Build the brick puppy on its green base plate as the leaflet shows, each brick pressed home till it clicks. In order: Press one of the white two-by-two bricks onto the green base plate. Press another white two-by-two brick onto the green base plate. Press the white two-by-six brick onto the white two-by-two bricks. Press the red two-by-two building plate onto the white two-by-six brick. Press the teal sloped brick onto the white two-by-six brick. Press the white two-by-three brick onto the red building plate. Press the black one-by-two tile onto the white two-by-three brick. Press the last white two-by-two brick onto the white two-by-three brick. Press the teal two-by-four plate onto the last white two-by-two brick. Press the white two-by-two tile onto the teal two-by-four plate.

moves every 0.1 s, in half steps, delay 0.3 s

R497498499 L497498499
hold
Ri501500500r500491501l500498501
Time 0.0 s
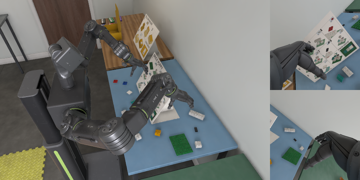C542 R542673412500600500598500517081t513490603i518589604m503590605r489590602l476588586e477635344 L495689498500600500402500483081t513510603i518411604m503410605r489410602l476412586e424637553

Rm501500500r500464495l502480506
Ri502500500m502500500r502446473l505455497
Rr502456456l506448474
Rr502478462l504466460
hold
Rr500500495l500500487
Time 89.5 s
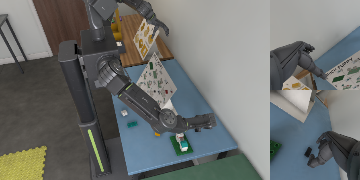C542 R580750439499600501501499600027t513512591i513567591m505536563r492534556l482533550e520675391 L530648540500600500403500477081t513510603i518411604m503410605r489410602l476412586e456596590

R495504493
R493510488500502500500
R493518488
R495522493
R497524497
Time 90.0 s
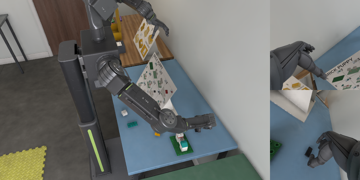C542 R580750439500600500501500600027t513512591i513567591m505536563r492534556l482533550e520676391 L530648540500600500403500477081t513510603i518411604m503410605r489410602l476412586e456596590

R497524499
R498520501
R498514501t500503500i500498501
Rt501505500i501495501
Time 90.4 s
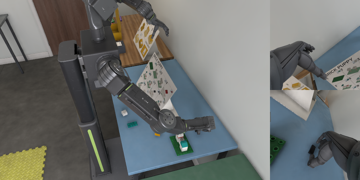C542 R580754437499600500502500600027t513512591i513567591m505536563r492534556l482533550e520677392 L530648540500600500403500477081t513510603i518411604m503410605r489410602l476412586e456596590

hold
R497504499i501495500
Ri500495500
Ri500495500
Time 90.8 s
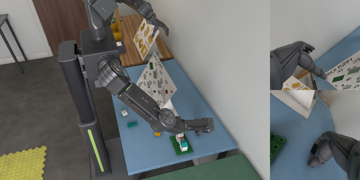C542 R580756437500600501502500600025t513514591i513566591m505536563r492534556l482533550e520678394 L530648540500600500403500477081t513510603i518411604m503410605r489410602l476412586e456596590

Rt499496500i500495501
Ri500496501
Rt500501500i500499500r500500499l500500499
Rt500506499i500497499m500500497r500500497l500500498
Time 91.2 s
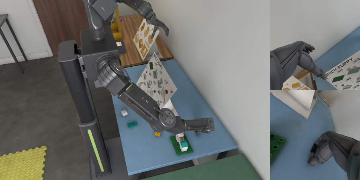C542 R580756437500600501502499600019t514517590i514560591m505536563r492534556l482533550e520678394 L530648540500600500403500477081t513510603i518411604m503410605r489410602l476412586e456596590

R497500497l501500498
R495482498500506500500i501496499l501500498
R490460496498516501500m500500497r500500498l501500498e490476448
R474430489497540503500t501504500i501495499r500500498
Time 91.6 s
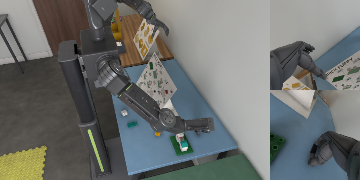C542 R580756437500600500502500600018t513516590i514558591m505537562r492534555l482533550e520678394 L530648540500600500403500477081t513510603i518411604m503410605r489410602l476412586e456596590

R456410481496564506500
R436404476499584507500m500500497r499500498l500500498
R423408475501594508500
R416418474504598509500
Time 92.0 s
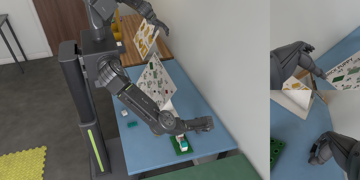C542 R579752437499600499510501599017t514518591i515558591m505537558r492534552l483533547e518675387 L531648540500600500403500477081t513510603i518411604m503410605r489410602l476412586e456596590

R414428474506600510500t499504498m500501498r500501498l500501498
R414442474506600509500
R418456473506598509500
R427478474506592504500
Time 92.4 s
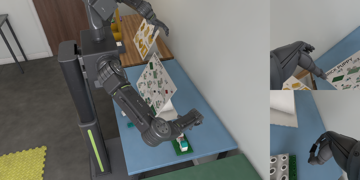C542 R568738432495600498555505584017t514518591i515558591m505537555r491533550l482533545e509664367 L530648540500600500403500477081t513510603i518411604m503410605r489410602l476412586e456596590

R439500477506578504500
R459520484505554502500r500501499l500501499
R477530490503532501500
R488526496
